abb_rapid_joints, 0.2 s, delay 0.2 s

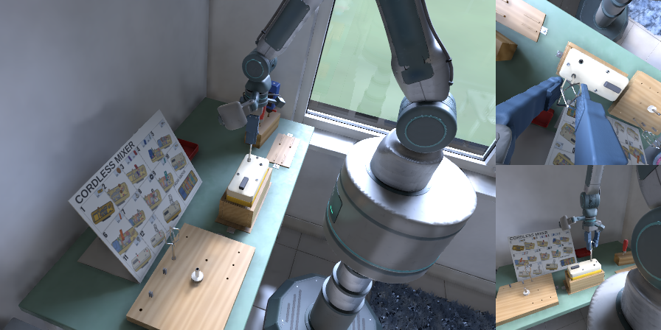R joints 12 29 125 -1 27 -15, 448 -93 1012, -2 0 -100, -6 100 0, 27. Torso joints 319. Base. Camera 351 767 1661, 8 -75 -66, -97 -20 10
MoveAbsJ [12.3,28.8,125.5,-0.8,26.6,-15.1], vmax, fine, tool0;
g_MoveTo 26.8;
Set_torso [319.5];
Set_base [0.0,0.0,0.0];

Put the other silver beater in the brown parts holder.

MoveAbsJ [12.7,29.0,124.1,-0.2,27.0,33.9], vmax, fine, tool0;
g_MoveTo 0.0;
Set_base [0.0,-0.1,0.0];
